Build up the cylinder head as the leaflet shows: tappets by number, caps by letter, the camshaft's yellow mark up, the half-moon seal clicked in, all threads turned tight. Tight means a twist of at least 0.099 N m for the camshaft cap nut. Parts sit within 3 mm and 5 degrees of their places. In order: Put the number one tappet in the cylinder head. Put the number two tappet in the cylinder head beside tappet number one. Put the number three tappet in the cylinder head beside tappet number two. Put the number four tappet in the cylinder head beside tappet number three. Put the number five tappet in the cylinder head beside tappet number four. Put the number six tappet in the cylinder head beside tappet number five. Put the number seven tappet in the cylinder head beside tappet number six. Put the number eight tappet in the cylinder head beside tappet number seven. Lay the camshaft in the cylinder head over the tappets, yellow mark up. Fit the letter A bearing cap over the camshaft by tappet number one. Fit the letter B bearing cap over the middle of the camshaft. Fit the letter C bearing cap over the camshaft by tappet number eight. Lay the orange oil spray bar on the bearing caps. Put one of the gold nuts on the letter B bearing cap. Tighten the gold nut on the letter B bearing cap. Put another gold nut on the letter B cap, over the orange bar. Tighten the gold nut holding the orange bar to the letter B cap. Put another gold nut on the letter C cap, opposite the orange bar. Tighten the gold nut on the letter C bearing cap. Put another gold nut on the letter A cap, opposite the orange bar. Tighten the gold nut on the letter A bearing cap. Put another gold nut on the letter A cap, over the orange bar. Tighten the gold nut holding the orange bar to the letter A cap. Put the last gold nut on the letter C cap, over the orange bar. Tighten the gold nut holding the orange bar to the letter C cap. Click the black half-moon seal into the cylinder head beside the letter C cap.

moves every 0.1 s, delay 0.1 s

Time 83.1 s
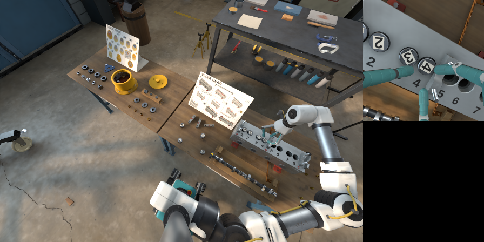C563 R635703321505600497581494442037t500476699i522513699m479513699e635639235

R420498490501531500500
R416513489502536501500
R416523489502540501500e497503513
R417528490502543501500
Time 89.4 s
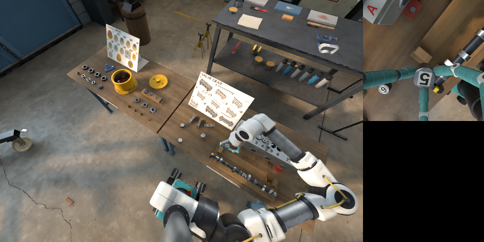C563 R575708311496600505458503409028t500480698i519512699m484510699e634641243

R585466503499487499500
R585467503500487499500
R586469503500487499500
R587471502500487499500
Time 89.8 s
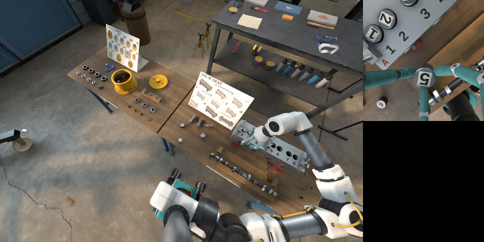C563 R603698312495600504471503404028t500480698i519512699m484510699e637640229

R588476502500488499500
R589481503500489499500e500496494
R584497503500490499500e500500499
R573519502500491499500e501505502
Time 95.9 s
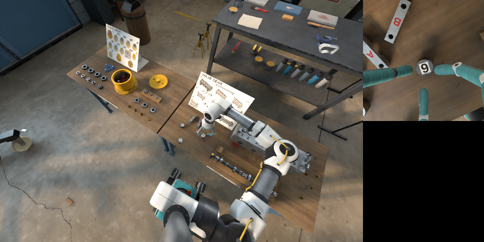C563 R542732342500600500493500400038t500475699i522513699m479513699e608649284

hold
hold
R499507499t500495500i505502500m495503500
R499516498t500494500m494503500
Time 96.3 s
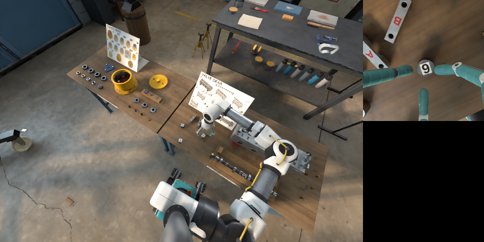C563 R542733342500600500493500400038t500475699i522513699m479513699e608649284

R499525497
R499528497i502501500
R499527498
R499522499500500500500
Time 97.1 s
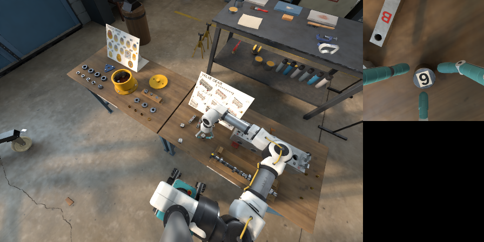C563 R542745341500600500493500400050t500469699i527516699m473516699e608656285

hold
Rt500502500i498499500m502499500
Rt500504500i496498500m504498500
hold
Rt500504500i496498500m504498500
Rt500504500i496498500m504498500
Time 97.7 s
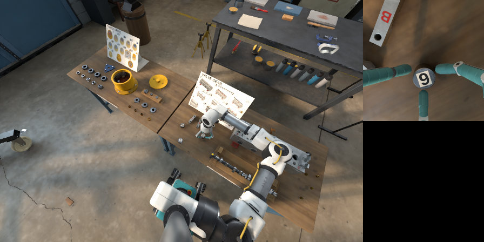C563 R542745341500600500493500400043t500472699i524514699m476514699e608656285

Ri496498500m504498500
Rt500504500i496497500m504498500
Rt500504500i496497500m504497500
Ri500499500m504497500
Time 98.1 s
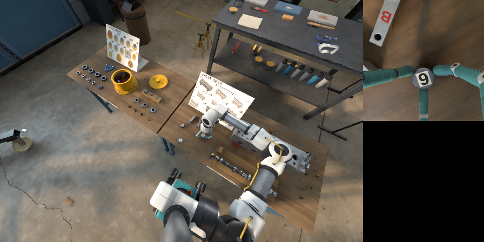C563 R542745341500600500493500400034t500476699i520512700m480512699e608656285

Rt500503499i494497498m506496498
Rt500514496i480489493m519489493
Rt500519494i474485490m524486490
R499497500i475486490
R499485500t500518494
R502469499
R515453495m524486490
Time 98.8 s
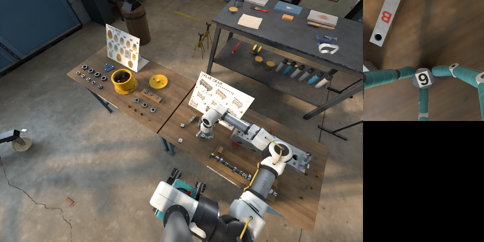C563 R542745341500600500493500400029t500479699i518510699m482511699e608656285

R532443490i477486490
R548439485t500518494i475485489m526485489
R558439482t500521492i472483487m529483487
R562439481t500524491i468482485m532482485
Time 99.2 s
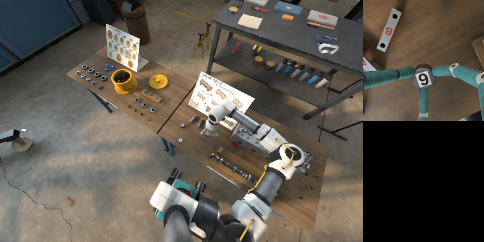C563 R550728339500600501492501400029t500479698i518510699m482511699e614647278

R564439480t500525491i467481484m534480484
R566441481
R568444480t500524492e525478451
R570448479
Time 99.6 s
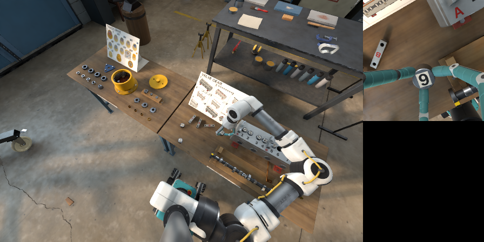C563 R568711334500600501493501400028t500480698i518511699m482511699e625639262

R573453478
R576461477
R580468476
R582476476
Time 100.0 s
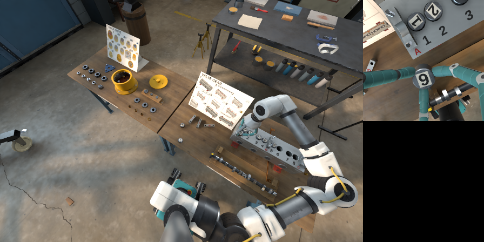C563 R595694326500600501493501400028t500480698i518511699m482511699e632635247

R584482475
R585490474
R585495474
R585501474
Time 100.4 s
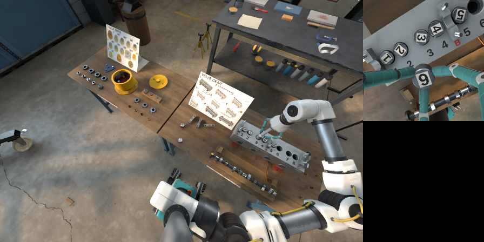C563 R622688318499600501493500400028t500480698i518511699m482511699e636636233

R582507475e504505476
R572524478e504508480
R558541482
R536550489
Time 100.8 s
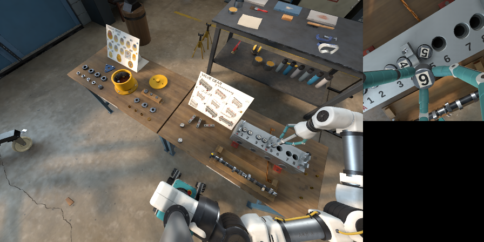C563 R648690310499600500493500400028t500480698i518511699m482511699e637637224

R518549494
R505533498500500499500
hold
hold
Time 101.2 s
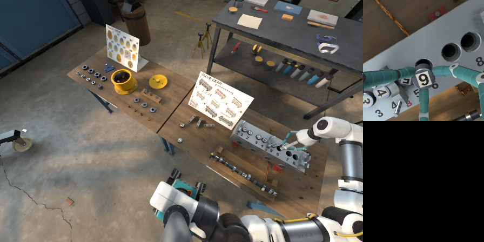C563 R658705307500600500493500400028t500480698i518511699m482511699e637642221

hold
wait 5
R498499500
R498501500
R498504500
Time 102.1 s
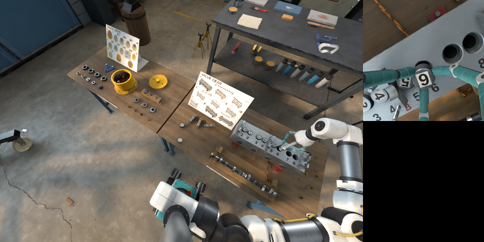C563 R658707307500600500492500400028t500480698i518511699m482511699e638643221

R498505499
R499506499
R499506499
R499506499
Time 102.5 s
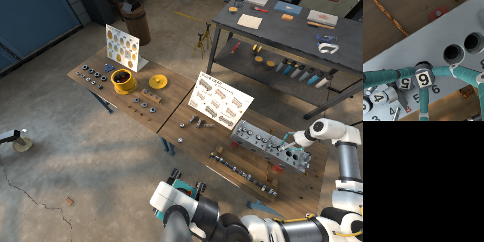C563 R658709307500600500492500400028t500480698i518511699m482511699e638644220

R498505499
R498505499
R498505500
R498505500
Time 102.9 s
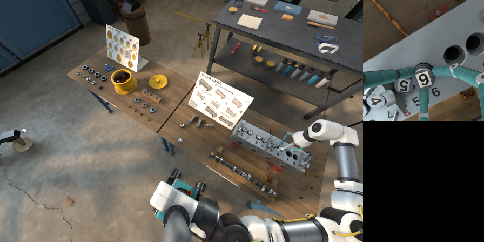C563 R658711307500600500492500400028t500480698i518511699m482511699e638645220

R498505500
Rt500523492i466481484m534479483
hold
hold
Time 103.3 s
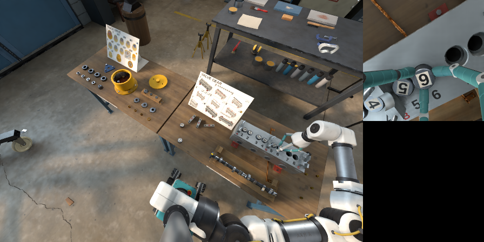C563 R658713307500600500492500400028t500480698i518511699m482511699e638645220

R498499500t500520494i471483488m529482487
Rt500508498i488493496m513492496
Rt500499500i501500500m499500500
Rt500499500i501501500m499501500
Rt500498500i501501500m499501500
hold
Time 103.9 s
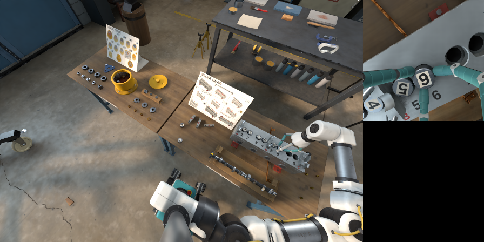C563 R658713307500600500492500400032t500478698i520512699m481512700e638645220

R499497499
R499487499t500501500
R498473499m499500500
R490454501500499500500t500500501i502500500m498500500
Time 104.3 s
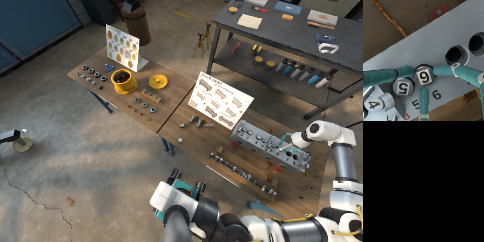C563 R658713307500600500492500400034t500477698i520512699m480513700e638645220

R478441503500497500500t500498501
R457445506500494500500t500497501
R437460509500491500500e497485507
R421482511500489500500e497490510
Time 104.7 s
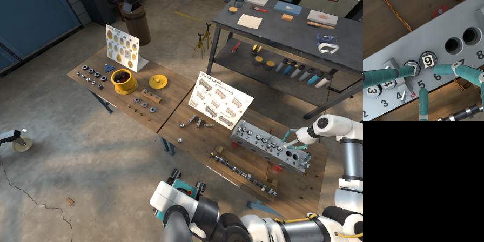C563 R653697308500600500495500400036t500476699i522512699m479513700e637640221

R414499512499487500500
R411510512499485500500
R411514512499484500500
R411516512500483501500
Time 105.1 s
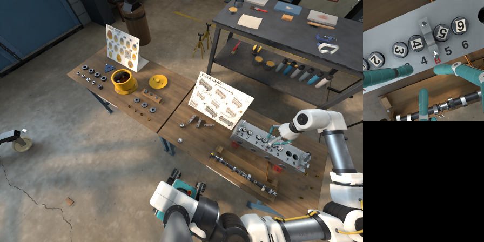C563 R627694312501600500509500400037t500475699i522512699m478513700e637637226

R411517512500482501500
R412519512500481501500e491502538
R413521512500481501500e487500544
R413521512500480501500
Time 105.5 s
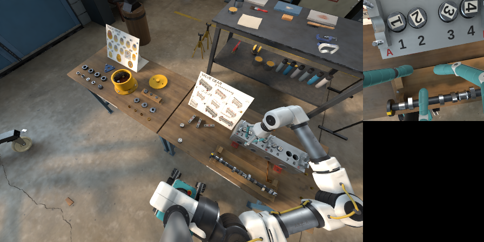C563 R599700317501600500528500404037t500475699i522512699m478513700e635638237

R412522511500480501500
R412522511500480501500
R413522512500481501500
R413522512500481501500
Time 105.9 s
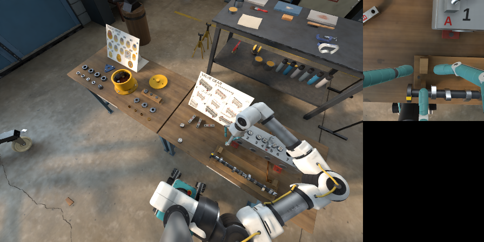C563 R571707321501600500549499413037t500475699i522512699m478513700e628638255

R413522512501482501500e459508559
R413522512501482501500e452507559
R413522512501483500500
R413522512500484500500
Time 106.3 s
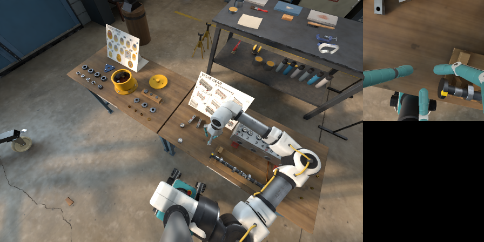C563 R547714325500600500564499423037t500475699i522512699m478513700e615641276

R413522512500485500500
R414522511500487501500
R417522510501489501500
R433525508501492501500
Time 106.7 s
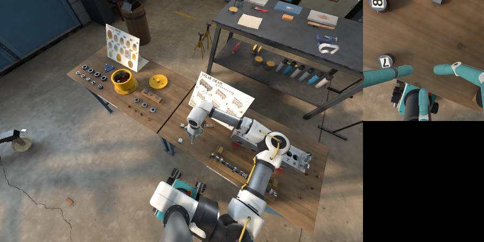C563 R516722330501600499578499438037t500475699i522512699m478513700e595644294

R453528506
R475523503501497501500
R489514501
hold
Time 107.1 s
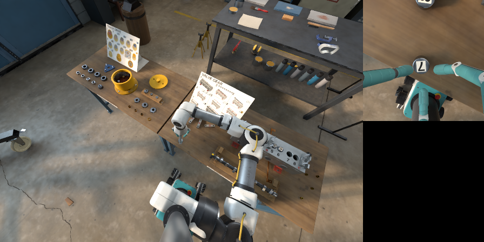C563 R499731332501600499582499443037t500475699i522512699m478513700e581649302

hold
hold
hold
hold
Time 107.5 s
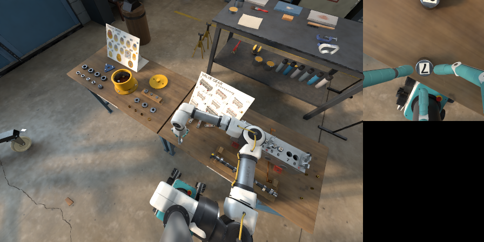C563 R498732332500600500583500444037t500475699i522512699m478513700e581650302

hold
R500500499
hold
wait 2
R498508500t500498500i501501500m498501500
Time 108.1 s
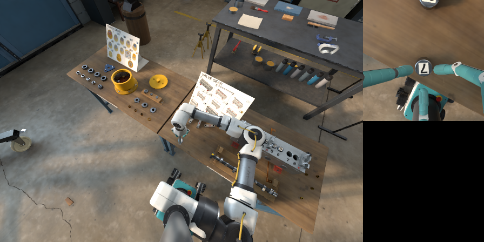C563 R498732332500600500583500444037t500475699i522512699m478513700e581650302

R498517500t500494500i505504500m494503500
R498525499500501499500t500494500
R498528499i504502500
R498526499
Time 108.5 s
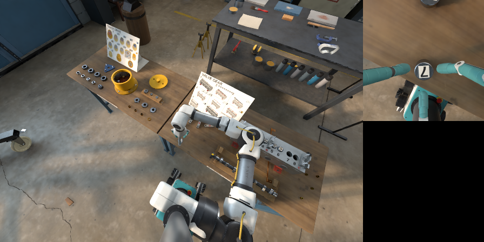C563 R498738332500600500583500444049t500469699i526516699m473515700e580653302

R499522499
R499514500
hold
hold
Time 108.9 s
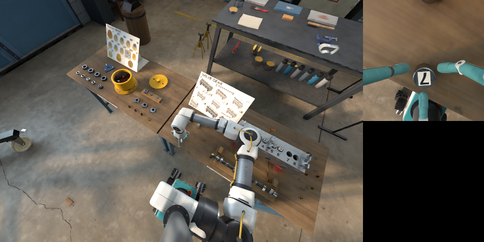C563 R498745332500600500582500443050t500469699i527515699m473516700e579657302

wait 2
Rt500505500i496498500m505497500
hold
Rt500505500i496498500
Rt500505500i496498500m505497500
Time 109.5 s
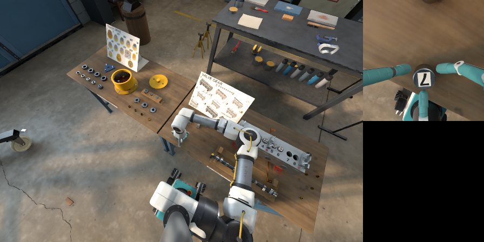C563 R498745332500600500582500443045t500471699i525514699m475514700e580657302

Rt500505500i496498500
Rt500505500i496498500m505497500
Rt500505500i496497500m505497500
Rt500501500i499499500m502499500
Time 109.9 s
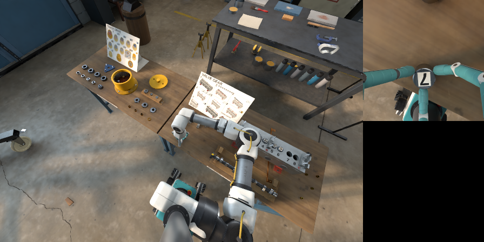C563 R498745332500600500582500443032t500479700i520512700m481511700e580657302

Rt500510497i486492496m514492495
Rt500520492i474485489m527485488
Rt500528489i465480484m535480483
Rt500526490
R499492499t500524491i465480484
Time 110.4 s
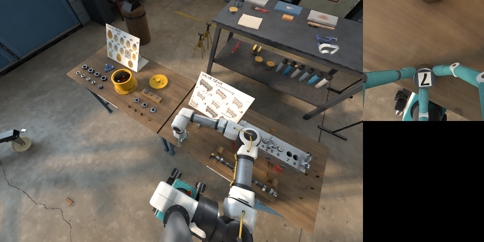C563 R498745332500600500582500443028t500481698i519511699m482511699e580657302

R500478499
R512465497
R532458494
R554458490
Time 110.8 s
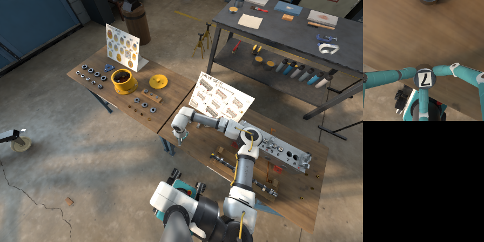C563 R499740332500600500582500443028t500482698i519511699m482511699e581654302

R571462486
R579465484499500500500e568478455
R583468483
R583468484
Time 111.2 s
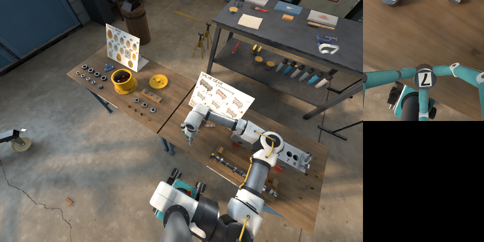C563 R519728328500600501582500443028t500482698i519511699m482511699e599647291

R583469484i465481483
R583469484
R583469484
R583469484
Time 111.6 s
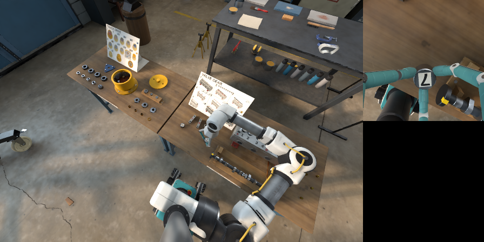C563 R546718323500600500582500443028t500482698i519511699m482510699e619642272

R583468484e536492434
R583468484e531493434
R583468484e525493437
R583469484m535481483e520496441
